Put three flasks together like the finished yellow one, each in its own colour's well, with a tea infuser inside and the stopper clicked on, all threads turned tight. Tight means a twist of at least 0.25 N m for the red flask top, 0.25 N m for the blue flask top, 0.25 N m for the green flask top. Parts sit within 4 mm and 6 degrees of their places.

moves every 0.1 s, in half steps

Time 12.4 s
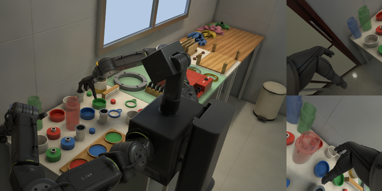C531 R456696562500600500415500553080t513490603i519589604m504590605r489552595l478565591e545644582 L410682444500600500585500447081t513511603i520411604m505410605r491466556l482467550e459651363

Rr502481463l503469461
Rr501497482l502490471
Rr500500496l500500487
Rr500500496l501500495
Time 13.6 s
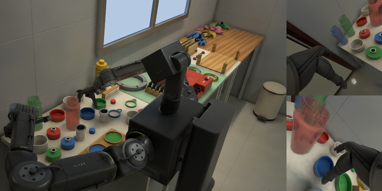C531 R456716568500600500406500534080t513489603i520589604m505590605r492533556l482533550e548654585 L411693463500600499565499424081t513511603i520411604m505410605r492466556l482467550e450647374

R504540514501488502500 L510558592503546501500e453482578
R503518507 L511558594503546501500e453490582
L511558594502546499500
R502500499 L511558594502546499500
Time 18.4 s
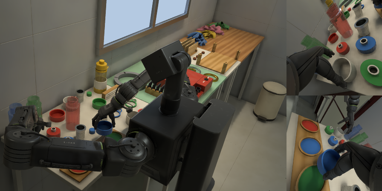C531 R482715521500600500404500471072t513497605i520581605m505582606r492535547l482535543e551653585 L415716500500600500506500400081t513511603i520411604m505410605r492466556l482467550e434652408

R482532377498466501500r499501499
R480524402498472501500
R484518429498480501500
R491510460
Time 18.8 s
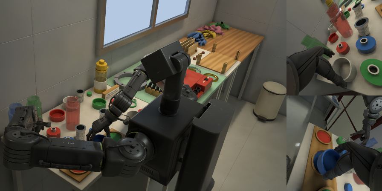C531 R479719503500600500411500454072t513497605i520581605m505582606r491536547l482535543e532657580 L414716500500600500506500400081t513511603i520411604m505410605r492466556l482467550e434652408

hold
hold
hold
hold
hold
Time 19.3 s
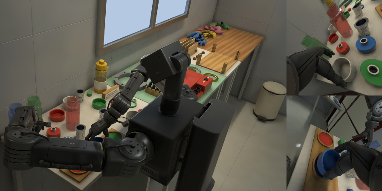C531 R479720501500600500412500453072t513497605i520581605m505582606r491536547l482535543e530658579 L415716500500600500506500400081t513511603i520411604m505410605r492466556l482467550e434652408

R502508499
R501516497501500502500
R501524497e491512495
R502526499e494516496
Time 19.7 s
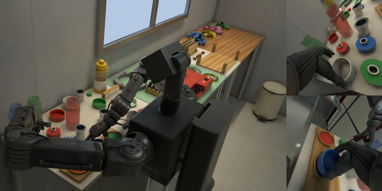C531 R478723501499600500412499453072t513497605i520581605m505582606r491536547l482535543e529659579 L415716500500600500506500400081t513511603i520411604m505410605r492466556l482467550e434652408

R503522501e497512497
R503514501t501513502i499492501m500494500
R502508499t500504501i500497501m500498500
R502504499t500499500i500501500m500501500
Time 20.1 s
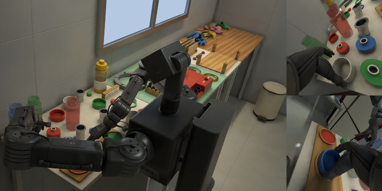C531 R478726501499600500412499453074t513496605i520582606m505582606r491536547l482535543e529661579 L415716500500600500506500400081t513511603i520411604m505410605r492466556l482467550e434652408

Ri500501500m500502500
R502498499t500499500i500502500m500502500
R500482500t500499500i500502500m500503500
R499460503t500496499i500505499m500505500r500499501l500499501
R490428511500498500500r500498503l500500502
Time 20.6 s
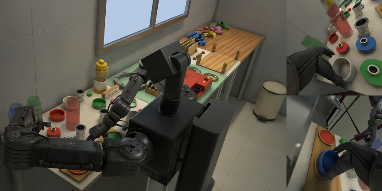C531 R478723501499600500412499453080t512493604i520586605m505586606r491535547l482535543e529659579 L415716500500600500506500400081t513511603i520411604m505410605r492466556l482467550e434652408

R478404525502496499500t500497499r500499505l500499503
R461394541502494499500m500502500l501498505
R447396554500494500500r500500502
R435406566498492501500t500499500r500500502l500500502
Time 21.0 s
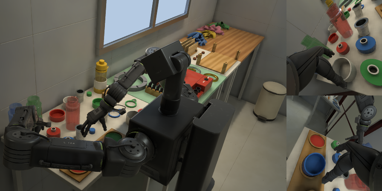C531 R472707507500600501413500450080t512490603i520589604m505590606r491534552l482533548e534646579 L415716500500600500506500400081t513511603i520411604m505410605r492466556l482467550e434652408

R428416574498490501500m500500499l500500502
R422430581500490500500r500500502
R418438582500490500500e491496495
R415450586500488500500r500500502e477508493
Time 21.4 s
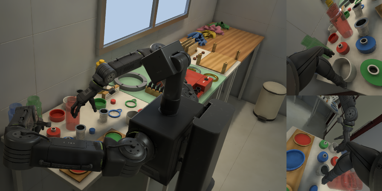C531 R458693521500600500416500445080t512489603i520589604m505589605r491534554l482533550e537642579 L415716500500600500506500400081t513511603i520411604m505410605r492466556l482467550e434652408

R414456588500488500500e469510490
R413466591501488502500
R412476592501488502500
R410494593501488502500
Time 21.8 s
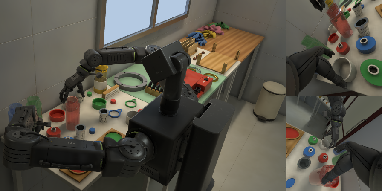C531 R443687537500600500421500439080t512489603i520589604m505589605r491534555l482533550e530645577 L415716500500600500506500400081t513511603i520411604m505410605r492466556l482467550e434652408

R411512590500488500500
R419540584502490499500
R428564574503492501500e424548453
R442590561503494501500e428554451
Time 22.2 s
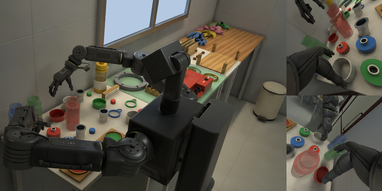C531 R427691552501600499425500434080t512489603i520589604m505589605r491534555l482533550e517653570 L415716500500600500506500400081t513511603i520411604m505410605r492466556l482467550e434652408

R457610545503494501500e438564453
R472622530e454568459
R482624519
R493606510
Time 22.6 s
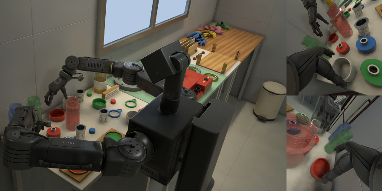C531 R420711559500600499427499432080t512489603i520589604m505589605r491534555l482533550e509664563 L415716500500600500506500400081t513511603i520411604m505410605r492466556l482467550e434652408

R499578503
R503542501
hold
hold
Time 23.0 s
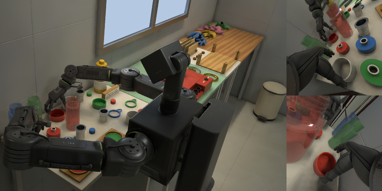C531 R420721559500600500427500432080t512489603i520589604m505589605r491534555l482533550e507669561 L415716500500600500506500400081t513511603i520411604m505410605r492466556l482467550e434652408

hold
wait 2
R505498498
hold
hold
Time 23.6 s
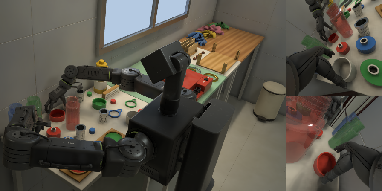C531 R420721559500600500427500432080t512489603i520589604m505589605r491534555l482533550e507669562 L415716500500600500506500400081t513511603i520411604m505410605r492466556l482467550e434652408

hold
R504516498
R504532498
R504540498
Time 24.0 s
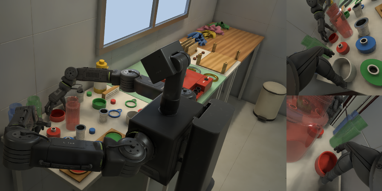C531 R420725559500600500427500432080t512489603i520589604m505589605r491534555l482533550e507671561 L415716500500600500506500400081t513511603i520411604m505410605r492466556l482467550e434652408

R504534498t500503501i500495501m500496500
R504524500t500508501i500489501m500491500
Rt500512501i500487500m500487500
R504504498t500511500i500496500m500493500
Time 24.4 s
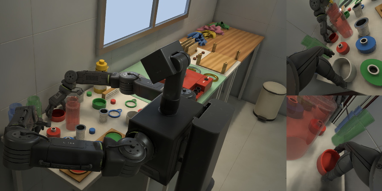C531 R420729559500600500427500432073t512495604i520580605m505581605r491534555l482533550e507673560 L415716500500600500506500400081t513511603i520411604m505410605r492466556l482467550e434652408

Rt500502500m500499500
Rt500508501i499494501m500496500r500500499l501500499
R504496498t500513502i499489501m500491500r500500497l501500498
R505482498t500520502i499487501m500489500
R506458499i499489501l500500498
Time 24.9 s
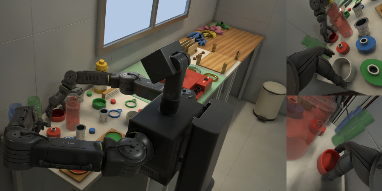C531 R420728559500600500427500432071t512496604i520580605m505580605r491534553l482533548e507673560 L414716500500600500506500400081t513511603i520411604m505410605r492466556l482467550e434652408

R508422499t501522501i499488501m500489500r500500498l500500498
R507390497r500500498e510440517
R510372493t501521501r500500498l501500498e510430517 Le499498507
R516364491500498500500e513430514
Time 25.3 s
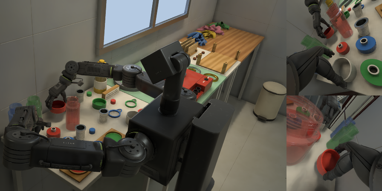C531 R421712559500600500427500432071t512497604i520580605m505580605r491534551l482533546e509664564 L415716500500600500506500400081t513511603i520411604m505410605r492466556l482467550e434652408

R521364488i499487501r500500498l500501498e516430512
R527366486
R534370478
R542376472r500501498l500501498
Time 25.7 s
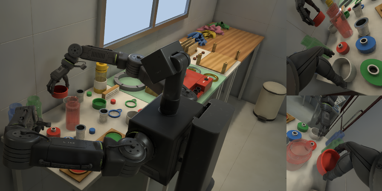C531 R424689557500600500427500431071t512497604i520580605m505580605r492534549l482534544e513652567 L415716500500600500506500400081t513511603i520411604m505410605r492466556l482467550e434651408

R555388460e545442522
R568404450e553446527
R581432436e565458533
R589462423e567474534
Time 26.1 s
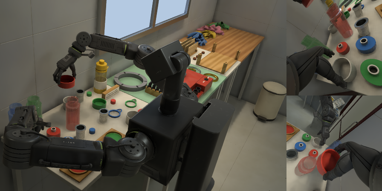C531 R435672549500600501427500432071t512497604i520580605m505580605r492535547l482535543e523642572 L415716500500600500506500400081t513511603i520411604m505410605r492466556l482467550e434651408

R588498413r500501499e562488531
R583528406e553498527
R574554401e538506521
R565570401e524510514
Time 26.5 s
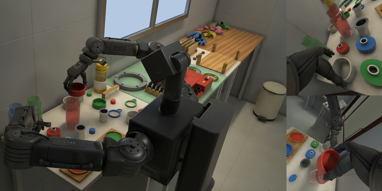C531 R449674533500600501427500432071t512497604i520580605m505580605r492535547l482535543e533640577 L415716500500600500506500400081t513511603i520411604m505410605r492466556l482467550e434651408

R556580401e508512508
R548584402e491512500
R541586401e477510493
R536586399e462506484
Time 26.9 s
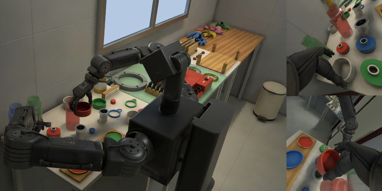C531 R458688516500600501427500432071t512497604i520580605m505580605r492535547l482535543e533642578 L415716500500600500506500400081t513511603i520411604m505410605r492466556l482467550e434651408

R531586397
R525584395
R518584393
R513582391
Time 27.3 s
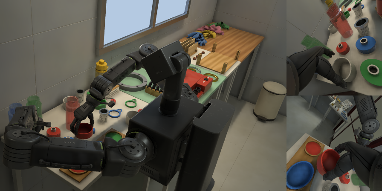C531 R462704498500600501427501432071t512497604i520580605m505580605r492535547l482535543e523643572 L415716500500600500506500400081t513511603i520411604m505410605r492466556l482467550e434651408

R507580392
R504576395
R499560415
R498542437
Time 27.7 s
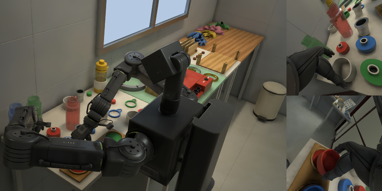C531 R463717480501600501427501431071t512497604i520580605m505580605r492535547l482535543e508651562 L414716500500600500506500400081t513511603i520411604m505410605r492466556l482467550e434651408

R500522465
hold
hold
hold
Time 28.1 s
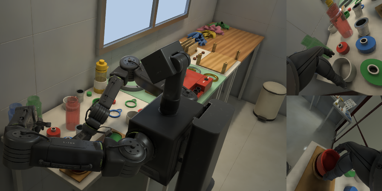C531 R463720476500600500427500431071t512497604i520580605m505580605r492535547l482535543e505654559 L415716500500600500506500400081t513511603i520411604m505410605r492466556l482467550e434651408

hold
hold
R501500502
hold
R501500502
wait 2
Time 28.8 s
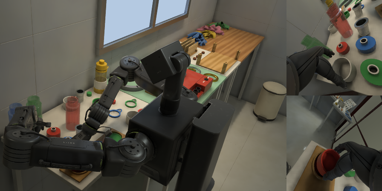C531 R462720476500600500427500431071t512497604i520580605m505580605r492535547l482535543e505654559 L414716500500600500506500400081t513511603i520411604m505410605r492466556l482467550e434651408

hold
R503506501 L503518501
R503514501499500503500 L502536504
R502524499 L502546504
R502526499 L503540501t500497501i500505501m500503500
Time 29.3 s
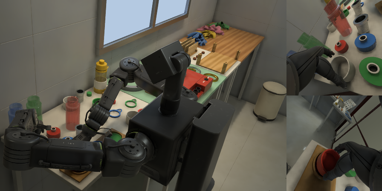C531 R462722476499600500427499431071t512497604i520580605m505580605r492535547l482535543e505656559 L414721500500600500506500400081t513511603i520411604m505410605r492466556l482467550e433654409

R503522501 L502526499t500492501i500511501m500508500
R504514500t500516501i499490501m501492500e499506498 L502514499t500488501i500514501m500512500
R503508501t500505501i500497501m500497500 Lt500488500i500506500m500512500e499502507
Rt500499500i500501500m500501500 Lt500496501i500501500m500499500
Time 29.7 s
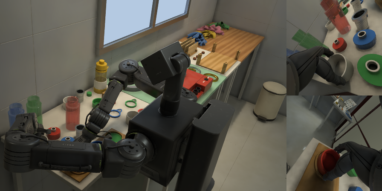C531 R462726476499600500427499431072t512496604i521581605m505580605r492535547l482535543e505658559 L414725500500600500506500400071t513503604i520420605m505420605r492466556l482467550e433656410

Rt500499500i500501500m500501500 Lt500490502i499505501m500501500r500500498l500500498
R503498501t500499500i500502500m500502500 L504498500t500483503i499510502m500506501l501500498
R506484504t500499500i500502500m500502500 L504482498t501482502m500507500r500500497l501500498
R509466511t500496499i500506499m500506500r500500501l500500501 L507462497498502501500t501481501i499513501m500509500l501500498
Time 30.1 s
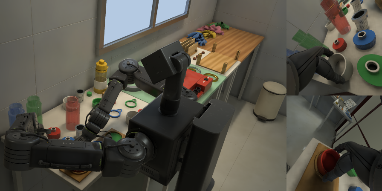C531 R462725476499600500427499431077t512494604i521583605m505583605r492535547l482535543e505657559 L414724500500600500506500400071t512502605i520418605m505419606r492466554l483467548e433655410

R519446533i499506499m500507500r500499503 L520428491500508500500r500500498
R531434561r500498506l500498504 L540406482500514500500r500500498l500500498e510462469
R543438586r500499505l500499503 L567408468500524500500r500500498l500500498e515464454
R549450605l501499505 L590428456498532501500e517474444
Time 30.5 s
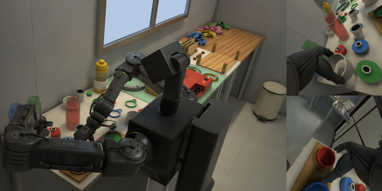C531 R466715485499600500427499431080t512490603i520589604m505590605r492534552l482534546e513649567 L420711498500600500499500400070t512502605i520419605m505419606r492467551l482467546e435649404

R549466616r500500502 L607460446499538498500r500500498l500499498e517494440
R547474621r500500502l501499502 L616486442499542498500e517504440
R542484624l500500501 L620506440499544498500e516512447
R536488626r500500502l500500501 L621516437499544498500r500499498l500499499e516514453
